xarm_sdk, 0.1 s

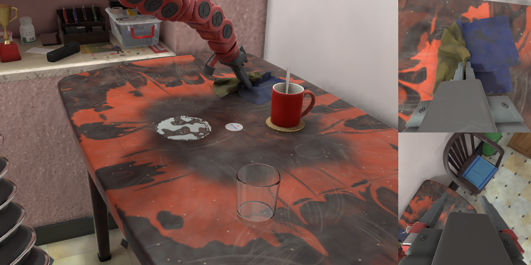R 748 -93 1240, 49 6 -87, -21 -96 -19, 80. L 367 741 737, 23 53 -82, 92 -40 0, 5. Camera 791 -563 1275, -36 81 -46, 91 41 1
right.set_servo_cartesian([747.9, -93.0, 1240.3, -167.7, -27.4, -18.2])
right.set_gripper_position(850)
left.set_servo_cartesian([366.6, 741.2, 737.0, 179.8, -35.1, 66.6])
left.set_gripper_position(52)

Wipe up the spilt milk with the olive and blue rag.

right.set_servo_cartesian([747.7, -92.7, 1240.5, -167.6, -27.5, -18.1])
left.set_servo_cartesian([337.1, 680.0, 727.9, 179.6, -27.3, 67.8])
left.set_gripper_position(0)
